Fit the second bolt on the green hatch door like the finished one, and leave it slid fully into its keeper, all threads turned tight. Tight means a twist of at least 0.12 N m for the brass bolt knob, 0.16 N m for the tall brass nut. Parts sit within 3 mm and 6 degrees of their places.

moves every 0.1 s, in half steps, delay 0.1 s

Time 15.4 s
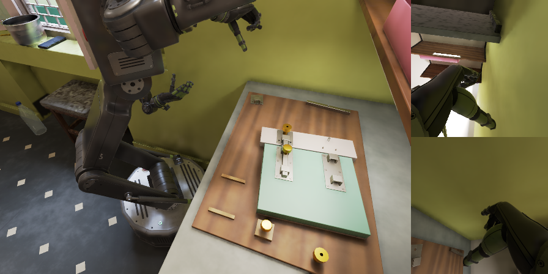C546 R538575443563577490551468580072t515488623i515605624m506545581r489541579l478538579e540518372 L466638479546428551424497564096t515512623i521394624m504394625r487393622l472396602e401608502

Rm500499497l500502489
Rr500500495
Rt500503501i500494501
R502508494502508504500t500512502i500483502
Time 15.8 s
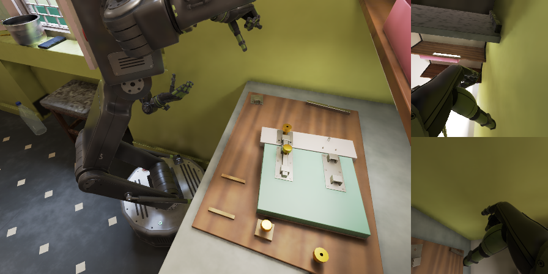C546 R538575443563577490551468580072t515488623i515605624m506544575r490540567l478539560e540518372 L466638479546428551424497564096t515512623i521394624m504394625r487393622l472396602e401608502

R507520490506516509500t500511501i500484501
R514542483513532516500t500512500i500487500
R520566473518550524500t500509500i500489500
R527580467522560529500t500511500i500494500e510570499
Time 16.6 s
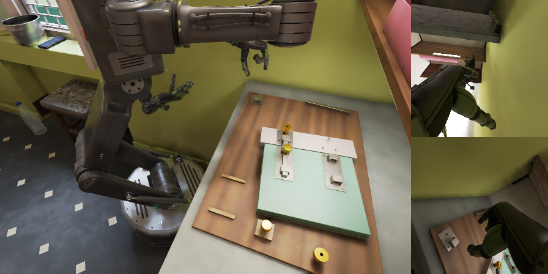C546 R545603433520596482597484519031t515513624i516574625m506543574r490540565l479539559e544541370 L466638479546428551424497564096t515512623i521394624m504394625r487393622l472396602e401608502

R522582467521552526500t500499500m500500501r500500501e493554464
R513564480513534516500e494540477
R504540491506512506500e494526494
R498518499502502501500e498510499
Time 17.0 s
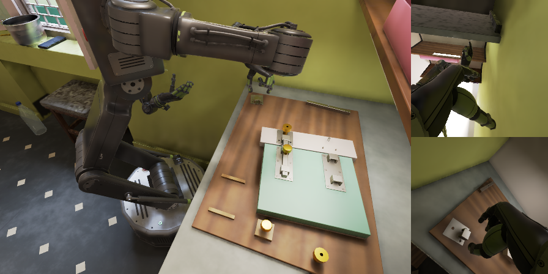C546 R549619427499600491599500485033t515514624i515580625m506543574r490540566l479539559e542553363 L467638479546428551424497564096t515512623i521394624m504394625r487393622l472396602e401608502

hold
hold
hold
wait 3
R498496499
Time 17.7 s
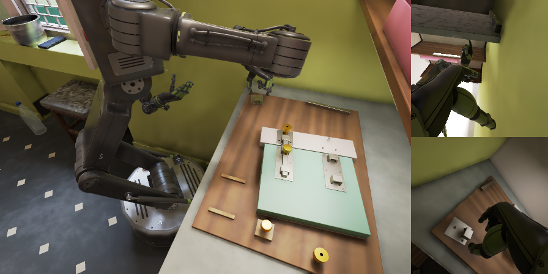C546 R549621428498600491599500485033t515514624i515580625m506543574r490540566l479539559e542555363 L466638479546428551424497564096t515512623i521394624m504394625r487393622l472396602e401608502

hold
hold
hold
R501508506502498501500t500506500i500495500
R501518510504496501500
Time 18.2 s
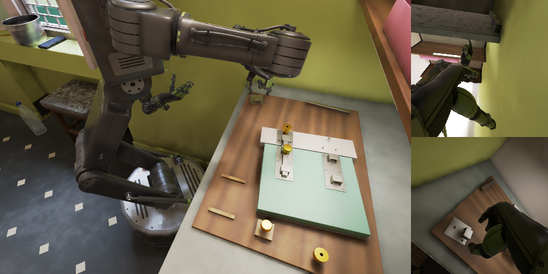C546 R549620428498600491599500485033t515514624i515580625m506543574r490540566l479539559e542554363 L466638479546428551424497564096t515512623i521394624m504394625r487393622l472396602e401608502

R499526509i500495500
R499530504502500501500t500504500i500495500
R500528500t500504500i500495500
R499522497i500495500
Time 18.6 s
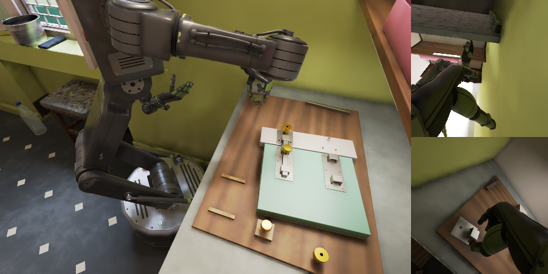C546 R549626430498600493599501486024t515520624i515574625m506543574r490540566l479539559e541558364 L466638479546428551424497564096t515512623i521394624m504394625r487393622l472396602e401608502

R498512499t500504500i500495500
Rt500504500i500495500
Rt500504500i500495500
Rt500504500i500495500
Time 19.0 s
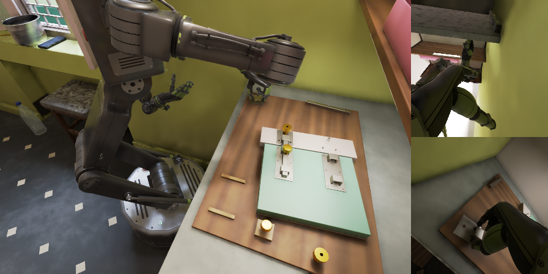C546 R549629430497600493599502486017t516524624i515568625m506543574r490540566l479539559e541560364 L466638479546428551424497564096t515512623i521394624m504394625r487393622l472396602e401608502

Rt500505500i500495500
Rt499505500i500495500
Rt500501500i500498500
Rt500506498i501494498m500500499r500500499
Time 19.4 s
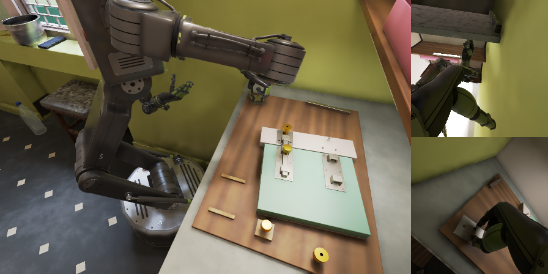C546 R549629430498600493599502486010t515528625i515564626m506543574r490540566l479539559e541560364 L466638479546428551424497564096t515512623i521394624m504394625r487393622l472396602e401608502

Rt501512496i502488496m500500497r500500497l500500498
Rt501516495i502484494
R499496497501500498500i502485495m500500497r500500497l501500497
R498482499505500496500t501516496i502485495m500500497r500500497
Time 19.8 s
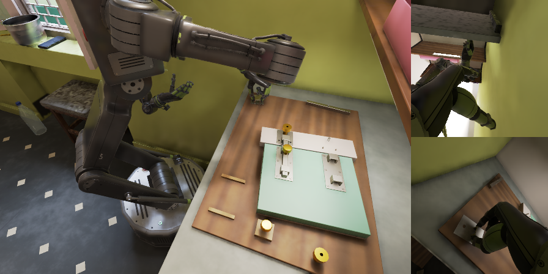C546 R549629430498600494599501486009t515529624i515562625m506544572r490540563l479539557e541560364 L467638479546428551424497564096t515512623i521394624m504394625r487393622l472396602e401608502

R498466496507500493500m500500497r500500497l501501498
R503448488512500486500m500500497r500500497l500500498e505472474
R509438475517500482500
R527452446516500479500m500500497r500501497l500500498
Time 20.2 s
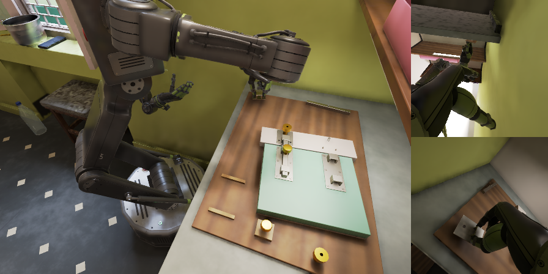C546 R550621428506600501599495486009t515529624i515562625m506544568r490540560l479540555e542556361 L466638479546428551424497564096t515512623i521394624m504394625r487393622l472396602e401608502

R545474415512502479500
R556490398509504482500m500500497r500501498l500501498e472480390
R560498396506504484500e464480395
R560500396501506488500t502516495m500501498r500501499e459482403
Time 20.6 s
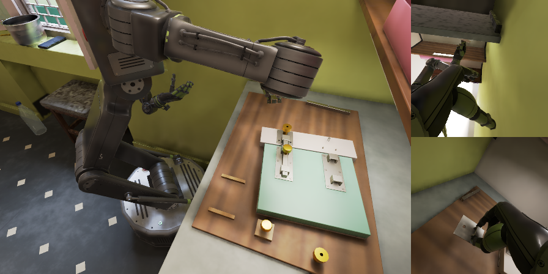C546 R561616410520598509597482483009t515529624i515562625m506544565r490541558l479540552e538552340 L467638478546428551424497564096t515512623i521394624m504394625r487393622l472396602e401608502

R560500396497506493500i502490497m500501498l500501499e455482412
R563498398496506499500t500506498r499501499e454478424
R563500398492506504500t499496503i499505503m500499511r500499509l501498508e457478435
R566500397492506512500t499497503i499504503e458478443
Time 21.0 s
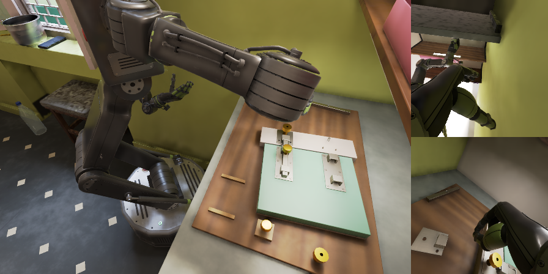C546 R576616387524597506595478480000t516540622i518551623m506545563r490542557l478541552e529547320 L466638478546428551424497564096t515512623i521394624m504394625r487393622l472396602e401608502

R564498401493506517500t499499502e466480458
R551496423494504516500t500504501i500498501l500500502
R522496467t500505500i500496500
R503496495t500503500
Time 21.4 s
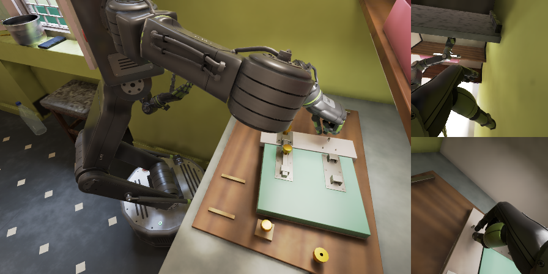C546 R588616368514599501597487478000t515539625i516555626m506544574r490540566l479539560e521543311 L467638478546428551424497564096t515512623i521394624m504394625r487393622l472396602e401608502

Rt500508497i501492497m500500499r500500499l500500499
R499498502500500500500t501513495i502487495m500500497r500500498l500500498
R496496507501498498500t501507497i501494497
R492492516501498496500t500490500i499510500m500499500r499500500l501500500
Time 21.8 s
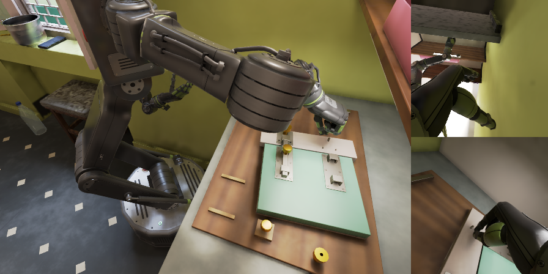C546 R588616368514599501597487478000t515542624i517552625m506544572r490540564l479539558e521543311 L466638478546428551424497564096t515512623i521394624m504394625r487393622l472396602e401608502

R481492536500494493500t500474501i498525501m500500502r500500502l500500501
R472496561500490493500t500473501i498527501r500500502
R464498579499486494500t500481500i499518500m500500502l500500501
R458500592499484497500i500507499m500500501e536506543
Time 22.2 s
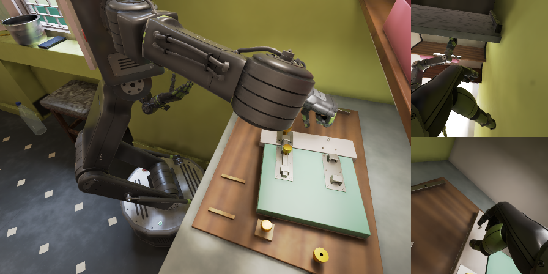C546 R583615377519598502597482484027t515518625i515576626m506544574r490540566l479539559e523544313 L466638478546428551424497564096t515512623i521394624m504394625r487393622l472396602e401608502

R456500598498484503500e543504558
R456498598493484510500e547500570
R463502588491486518500
R469510575488490521500
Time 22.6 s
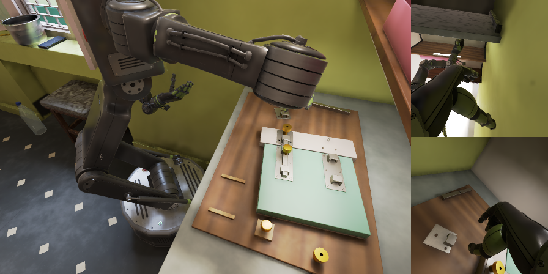C546 R573615399514599501599486497033t515513624i515580625m506543574r490540566l479539560e532545325 L467638478546428551424497564096t515512623i521394624m504394625r487393622l472396602e401608502

R482516548489494519500
R494520520492498516500
R499514502496500509500
hold
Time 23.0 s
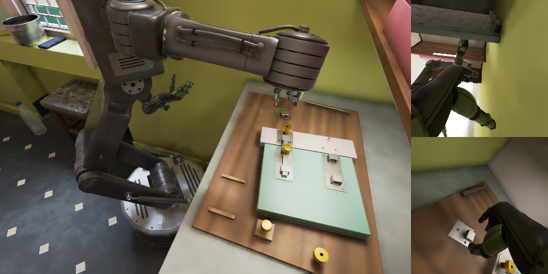C546 R570619407500600494600500501034t515513624i515580625m506543574r490540566l479539560e538546337 L467638479546428551424497564096t515512623i521394624m504394625r487393622l472396602e401608502

R498500499
R498498499500500500500
hold
R500498500t500503500i500498500
R500506500t500506500i500495500
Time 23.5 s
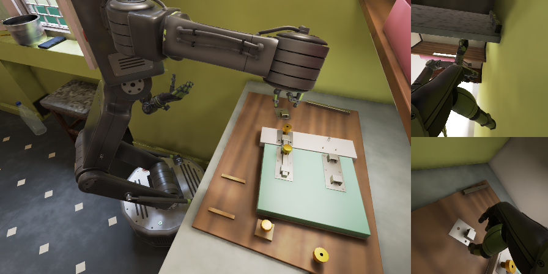C546 R570620407500600494600500501033t515513624i515580625m506543574r490540566l479539560e538546337 L466638479546428551424497564096t515512623i521394624m504394625r487393622l472396602e401608502

R500516500499502502500
R500524500t500505500i500495500
R500528500t500504500i500495500e502512511
R498528499t500504500i500495500e502510508
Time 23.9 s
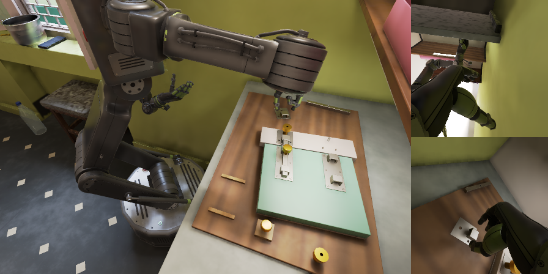C546 R570624407499600493600501500024t515520625i515574625m506543574r490540566l479539560e538548338 L467638479546428551424497564096t515512623i521394624m504394625r487393622l472396602e401608502

R498522499t500504500i500495500e501508506
R497512501t500504500i500495500
Rt500505500i500495500
R500498500t500505500i500495500
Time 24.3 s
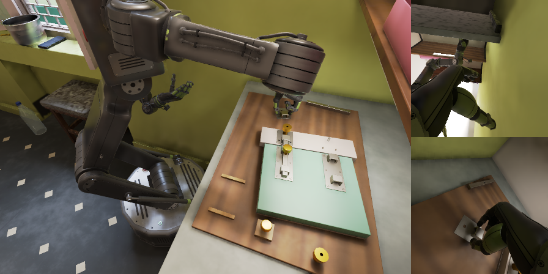C546 R570629407499600493600501500017t515524625i515568625m506543574r490540566l479539560e538550340 L467638479546428551424497564096t515512623i521394624m504394625r487393622l472396602e401608502

Rt500505500i500495500
Rt500505500i500495500
R498498499t500500499i501495500
Rt501505498i501495498m500500499
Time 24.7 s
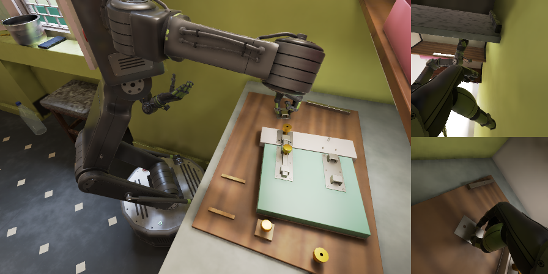C546 R570629407499600493600501500010t515528625i515564626m507543574r490540566l479539560e539550340 L466638479546428551424497564096t515512623i521394624m504394625r487393622l472396602e401608502

Rt501511497i502490497m500500497r500500497l500500498
Rt501518495i502486495l501500497
Rm500500497r500500497
Ri502485495m500500497r500500497l501501497
R497488501502500497500m500500497r500500497
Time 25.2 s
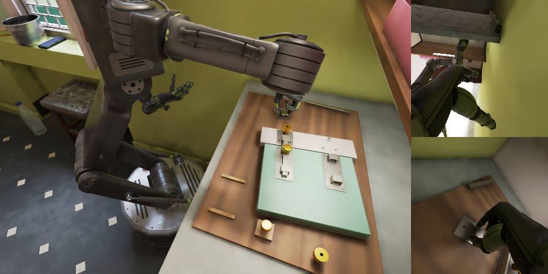C546 R570629407499600493600501500009t515530624i516562625m507544571r490540563l479539557e538550340 L467638479546428551424497564096t515512623i521394624m504394625r487393622l472396602e401608502

R498474499504500493500m500500497r500500497l500500498
R499454494506500487500m500500497r500500497l500500498
R502438487509500482500
R513444458512504479500t502516496m500500497r500501497l500501498
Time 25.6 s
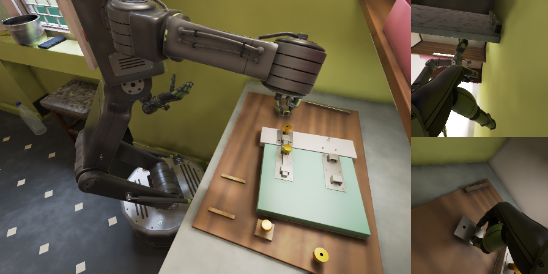C546 R570623407504600496600496500009t515530624i516562625m507544568r490540560l479539554e538548337 L467638479546428551424497564096t515512623i521394624m504394625r487393622l472396602e401608502

R528466425512510474500e462488427
R541484402510514478500m500500497l500501498e452494420
R546494394506514487500m500501498r499501499e451492429
R549498393501516498500
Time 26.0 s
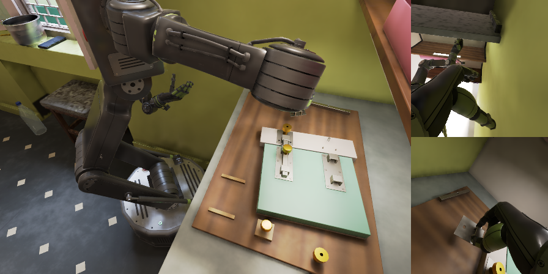C546 R577615392521598503598479492009t515530624i516563625m507544564r491541557l479541552e530546322 L466638479546428551424497564096t515512623i521394624m504394625r487393622l472396602e401608502

R551496395497518508500
R548496402495518518500r500502499l500501500
R546494413495516526500
R533498440497512527500
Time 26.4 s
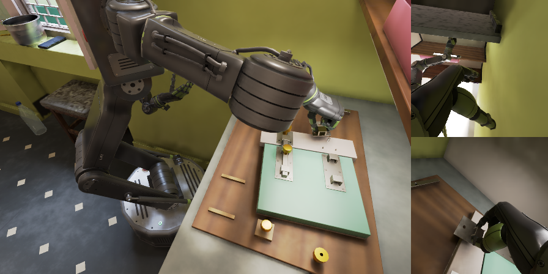C546 R589615369516599500597485480009t515530624i516563625m507545563r490542556l478541551e521543311 L466638478546428551424497564096t515512623i521394624m504394625r487393622l472396602e401608502

R516504472498506525500
R506502494498502518500
hold
R498498503
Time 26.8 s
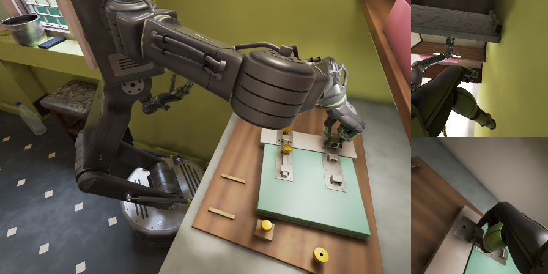C546 R593616360498600498597501475009t515530624i516563625m507545563r490543556l478542551e522542312 L467638478546428551424497564096t515512623i521394624m504394625r487393622l472396602e401608502

hold
hold
hold
hold
Re503492502
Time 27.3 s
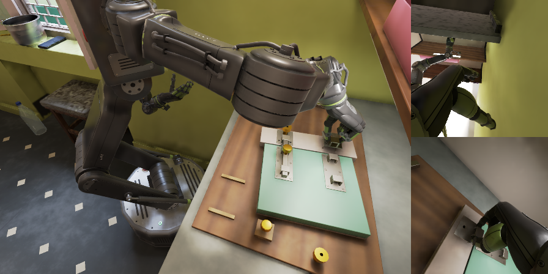C546 R593616360498600497597502475009t515530624i516563625m507545563r490543556l478542551e523542312 L467638478546428551424497564096t515512623i521394624m504394625r487393622l472396602e401608502

R498496503
R498496503
hold
hold
R497502501
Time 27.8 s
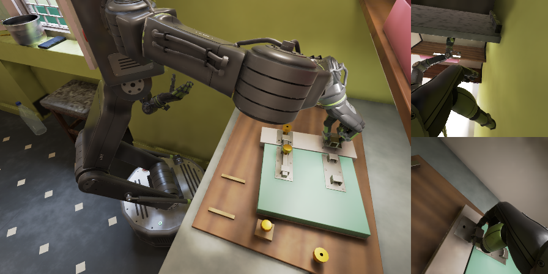C546 R593616360498600497597502475009t515530624i516563625m507545563r490543556l478542551e523541313 L467638478546428551424497564096t515512623i521394624m504394625r487393622l472396602e401608502

R497508501
R497510501
R497510501
R497512501
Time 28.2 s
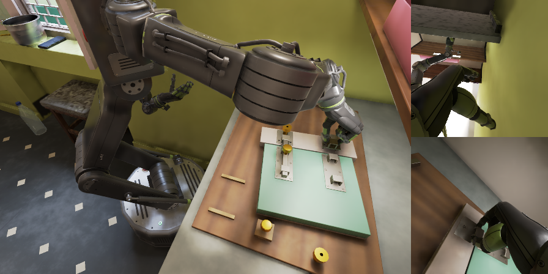C546 R593618360498600497597502475009t515530624i516563625m507545563r490543556l478542551e523542313 L467638478546428551424497564096t515512623i521394624m504394625r487393622l472396602e401608502

R499512502
R499508502
R499504502
hold
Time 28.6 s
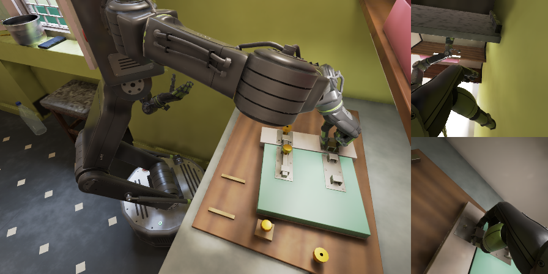C546 R593621360497600497597502475009t515530624i516563625m507545563r490543556l478542551e524543313 L467638478546428551424497564096t515512623i521394624m504394625r487393622l472396602e401608502

R499498502
hold
Rt503516495
Rt502512497i501489497
R497498501t500504499i500496499
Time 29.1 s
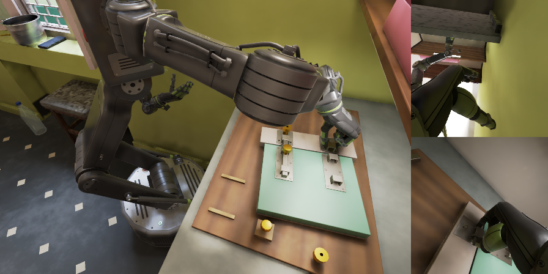C546 R593621360498600497597502475009t515530624i515563625m507545563r490543556l478542551e524543314 L467638478546428551424497564096t515512623i521394624m504394625r487393622l472396602e401608502

Rt499499500i500501500
Rt499497500i500503500
Rt500495500i501505500
Rt500492500i500508500m500500502r500498504l501498502
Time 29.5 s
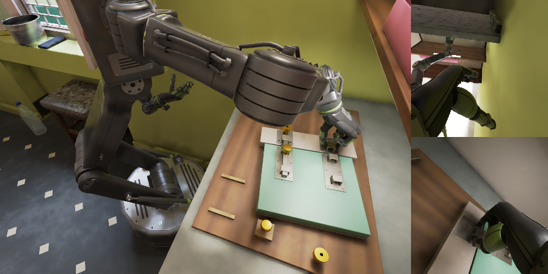C546 R593621360498600497597502475013t515527625i515565625m507545563r490543556l478542551e524543314 L467638478546428551424497564096t515512623i521394624m504394625r487393622l472396602e401608502

Rt500494500m500498507r500499503l500499503
R499496502t500497500m500499509r500498507l501498506
Ri500501500r500499504
Rm499500504r500500504l500500502
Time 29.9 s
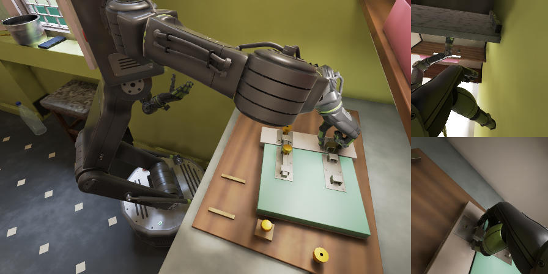C546 R593621360497600497597502475022t515521625i515573626m507543571r490541561l479540556e524543313 L467638478546428551424497564096t515512623i521394624m504394625r487393622l472396602e401608502

Rm499500502r500500502l500500502
Rm500500502r500500502
R499494502
R499482502r500499502l500500501
R499466502
